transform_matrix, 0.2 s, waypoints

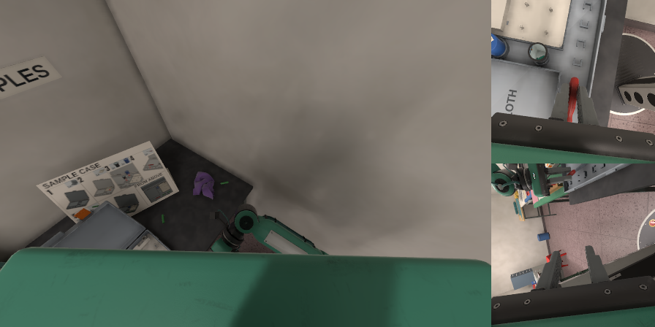R 166 127 214, -64 58 -50, 46 -23 -86, 36. L 58 414 70, 40 -24 -88, -52 -85 0, 13. Base. Camera 126 5 819, 60 1 -80, 2 -100 0
right matrix: 0.611 0.463 -0.642 0.166 0.782 -0.227 0.580 0.127 0.123 -0.857 -0.501 0.214; gripper: 0.036
left matrix: 0.756 -0.519 0.399 0.058 -0.460 -0.854 -0.242 0.414 0.466 0.000 -0.885 0.070; gripper: 0.013
base: 0.000 0.000 0.000

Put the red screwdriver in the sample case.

right matrix: 0.611 0.463 -0.642 0.166 0.782 -0.227 0.580 0.127 0.123 -0.857 -0.501 0.213
left matrix: 0.749 -0.532 0.394 0.045 -0.471 -0.847 -0.247 0.420 0.465 0.000 -0.885 0.050; gripper: 0.000
